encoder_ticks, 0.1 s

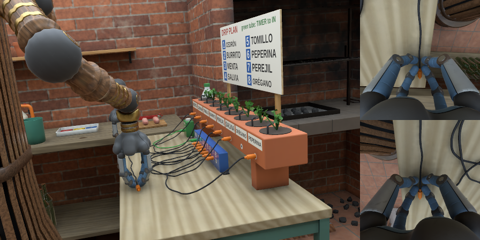R joints 65 60 -134 118 40 -73 114, 402 -201 18, 0 0 -100, 76 -65 0, 19, tips 0 -19 179, 20 0 179, 0 20 179, -20 0 179. L joints 96 62 -136 119 41 -71 92, 365 380 18, 0 0 -100, -67 -74 0, 19, tips 0 19 179, 20 0 179, 0 -19 179, -19 0 179. Torso joints 574. Base. Camera 402 -1271 434, 15 97 -20, 98 -17 -9
2785,2728,523,3392,2509,1221,3350,19,0,-19,179,20,0,179,0,20,179,-20,0,179,3135,2753,506,3399,2512,1240,3093,19,0,19,179,20,0,179,0,-19,179,-19,0,179,574,0,0,2048

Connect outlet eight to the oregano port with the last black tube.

2784,2726,522,3387,2508,1223,3349,10,0,-14,179,15,0,179,0,15,179,-15,0,179,3135,2751,504,3395,2510,1243,3093,11,0,15,179,15,0,179,0,-15,179,-14,0,179,573,0,0,2048
